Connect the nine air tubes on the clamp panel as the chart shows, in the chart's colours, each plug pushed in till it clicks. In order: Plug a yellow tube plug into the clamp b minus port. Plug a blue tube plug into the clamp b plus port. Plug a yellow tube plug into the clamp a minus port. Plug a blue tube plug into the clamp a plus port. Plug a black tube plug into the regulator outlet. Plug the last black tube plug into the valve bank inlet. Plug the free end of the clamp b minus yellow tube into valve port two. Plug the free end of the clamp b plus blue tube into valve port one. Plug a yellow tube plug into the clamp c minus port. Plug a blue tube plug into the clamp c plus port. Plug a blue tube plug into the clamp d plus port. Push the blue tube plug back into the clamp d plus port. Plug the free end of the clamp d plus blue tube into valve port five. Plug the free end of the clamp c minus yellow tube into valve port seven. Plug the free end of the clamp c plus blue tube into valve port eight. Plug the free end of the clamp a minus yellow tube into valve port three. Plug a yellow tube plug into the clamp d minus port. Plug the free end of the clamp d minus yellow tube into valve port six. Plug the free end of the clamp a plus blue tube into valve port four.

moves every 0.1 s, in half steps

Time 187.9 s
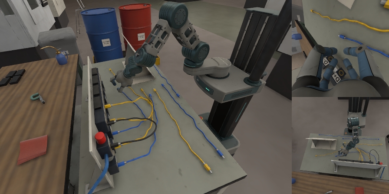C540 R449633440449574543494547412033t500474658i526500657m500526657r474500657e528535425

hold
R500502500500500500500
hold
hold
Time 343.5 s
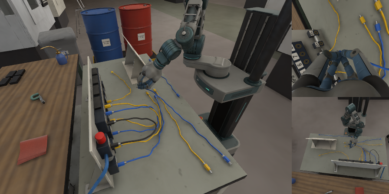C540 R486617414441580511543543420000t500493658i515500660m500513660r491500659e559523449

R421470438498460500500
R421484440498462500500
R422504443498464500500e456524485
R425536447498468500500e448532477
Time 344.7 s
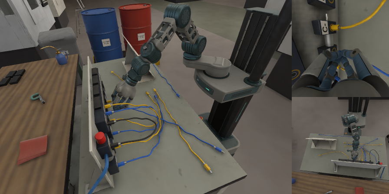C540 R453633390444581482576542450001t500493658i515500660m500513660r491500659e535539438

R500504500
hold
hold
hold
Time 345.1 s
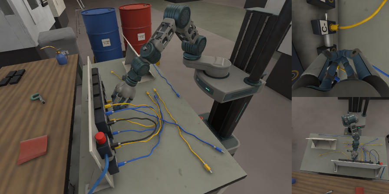C540 R453634390444581482576542451001t500493658i515500660m500513660r491500659e535539438

R492500498500496500500
R484500497500492498500
R480500496500492498500
R481498494
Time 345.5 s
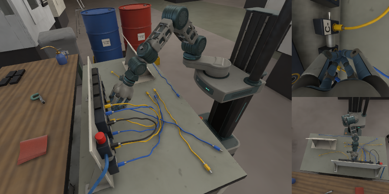C540 R450634389446581480579541455001t500493658i515500660m500513660r491500659e533540438

R483498494
R483498492
R483498494
hold
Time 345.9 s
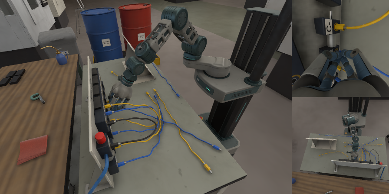C540 R449634389447582480580540455001t500493658i515500660m500513660r491500659e532541437

hold
hold
R494500499
R504500503
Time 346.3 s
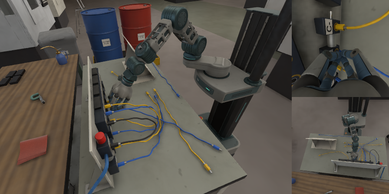C540 R450634389446582480579541455001t500493658i515500660m500513660r491500659e532540437

R503500505
R501500506
R493498503
R488500498
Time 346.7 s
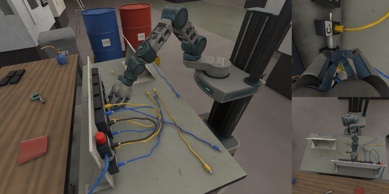C540 R449634390446582479579541455001t500493658i515500660m500513660r491500659e532540438

R488498498
hold
hold
R500500500
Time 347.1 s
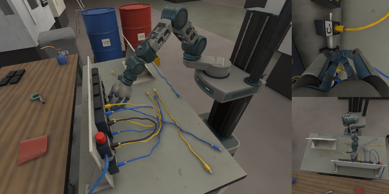C540 R449634390446582480579541455001t500493658i515500660m500513660r491500659e532540438

R508500500
R509500496
R502498490
R492500488
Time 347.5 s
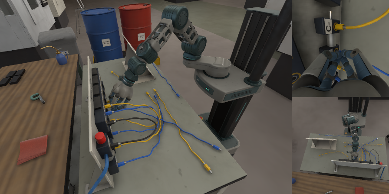C540 R450634389445581479579541455001t500493658i515500660m500513660r491500659e533540438

R488500491
R491500496
hold
R496500499
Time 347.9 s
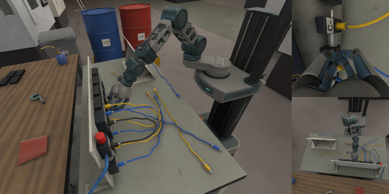C540 R449634388446581480579541455001t500493658i515500660m500513660r491500659e532541437

hold
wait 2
R488500498
R478500497
R476500497500500498500
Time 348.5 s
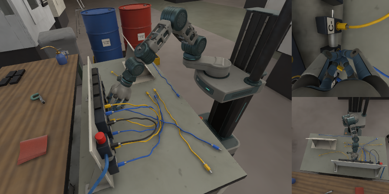C540 R448634388446582480579541455001t500493658i515500660m500513660r491500659e531541436

R475496495
R478498495497500504500
R486498497496500511500
R488500498492500519500r541500466
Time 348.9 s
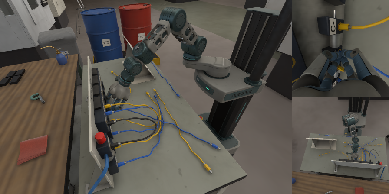C540 R447634387446582479579541455001t500493658i515500660m500513660r491500659e530542436

R490500498491500525500
R490500498490500527500
R492500498490502527500
R496500499492502519500
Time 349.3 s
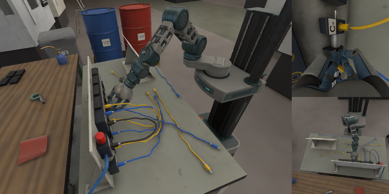C540 R447634388436573475574549453001t500493658i515500660m500513660r491500659e533541437

R498498500
R498498500
hold
hold
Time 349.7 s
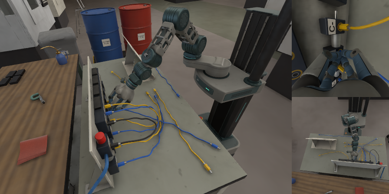C540 R448634388432569474571551451001t500493658i515500660m500513660r491500659e534541437

Rt500523484i460500470m500460470r537500471
R498496500t500507493i479500485m500480485r517500486
R500498500t500488499i502500495m500504495r492500496
R502498500t500485500i511500497m500513497r483500498
R506498501t500484501i512500498m500514498r485500500
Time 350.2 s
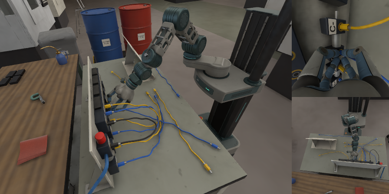C540 R448634388432568474570552451020t500481657i521500657m500520657r481500656e534541437

R505498503t500490501i511500500m500512500
R504496503t500494501i504500501m500504500
R507492504t500495501i500500501r498500501
R511484504m500499501
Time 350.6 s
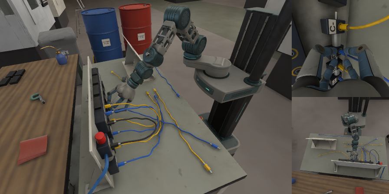C540 R449633389431568474570552451036t500473658i527500657m500527657r474500657e535540438

R517476506t500499500
R523466507t500501500
R530462512m500499500
R539468531500506498500t500501500e539472531
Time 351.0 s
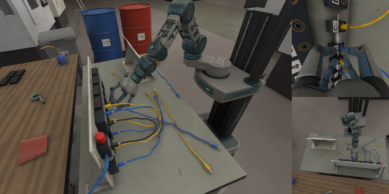C540 R455626391431568474570552451035t500473658i527500658m500527658r473500658e540535441

R546476555500514498500e544476536
R554478573500520498500
R560478584500524498500
R559478590500526498500
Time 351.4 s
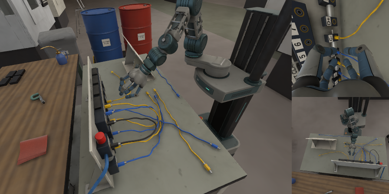C540 R466621407429569484563551441034t500473657i527500658m500526658r473500658e550529450

R556476592502526498500
R556476595502526498500
R554478595500526498500
R551478597501526496500
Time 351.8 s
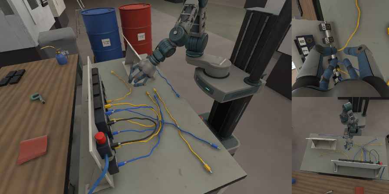C540 R478616427428569497551551431034t500473657i527500658m500526658r473500658e561523460

R549476598501526496500
R545476599500526498500
R542476601500526498500
R540476602501526496500e553496558
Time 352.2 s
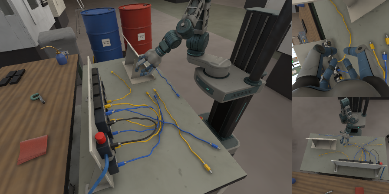C540 R487611448429570510539550422034t500473657i527500658m500526658r473500658e572520473

R535478595501524496500e552500552
R524484562500516498500
R508494522
hold
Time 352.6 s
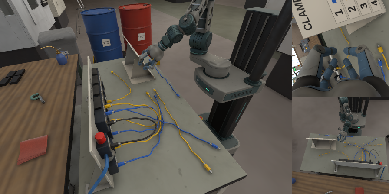C540 R491608459432571516532549419034t500473657i527500658m500526658r473500658e579519480

hold
hold
R512490541500510500500
R525480583500520498500
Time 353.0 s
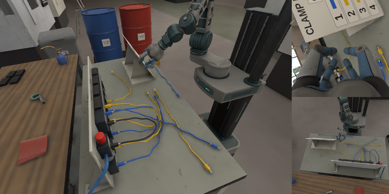C540 R492608461432571518530550419034t500473657i527500658m500526658r473500658e580519482

R531476607500526498500e553498540
R526480608500526498500e551500531
R524492607500526498500e542500523
R522502609498526500500e534500515
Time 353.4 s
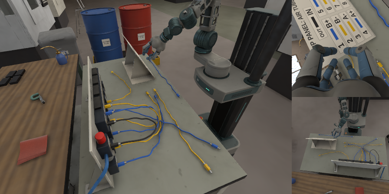C540 R498604484438572530515549414034t500473657i527500658m500526658r473500658e591519489

R518510608498526498500
R516514608500524498500
R513528603500522498500
R512544601500522500500
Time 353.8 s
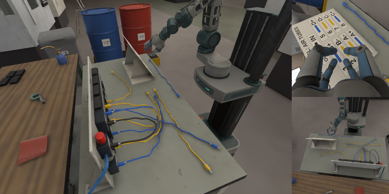C540 R502609510446573541499548412034t500473657i527500658m500526658r473500658e593519490

R508554596500522500500
R507558593500522500500
R505560593498520500500
R503560593498520500500
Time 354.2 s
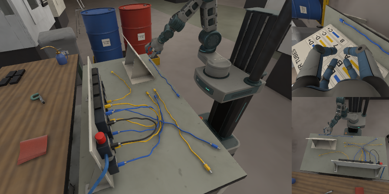C540 R503621530453574548485547413034t500473657i527500658m500526658r473500658e583521491

R501560594500520500500
R498556589500520498500
R497546573500516500500
R497532553500510500500
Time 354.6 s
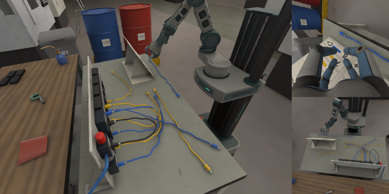C540 R503632548460574553475547416034t500473657i527500658m500526658r473500658e571527497

R500518529500506500500
R498508512
R497502504
hold
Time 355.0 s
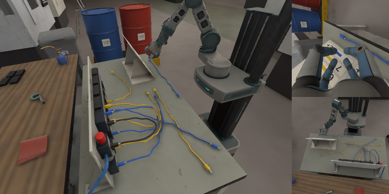C540 R503633551461574554473547416034t500473657i527500658m500526658r473500658e568529499

R500500500
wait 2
R498512520500512500500
R496524540498522498500
R493532554496528497500e457534522
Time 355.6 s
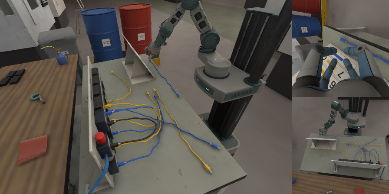C540 R503637556467575557465547419034t500473657i527500658m500526658r473500658e564531501

R494532560495532497500
R496534558496532499500
R493538552496526499500
R494542538498516500500
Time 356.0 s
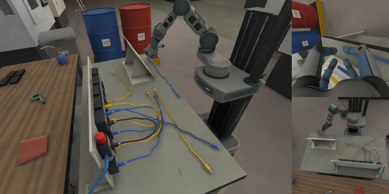C540 R502645568481578560450544426034t500473657i527500658m500526658r473500658e554539506

R497542524500508500500
R498536510
R500526502500500500500
R500512500
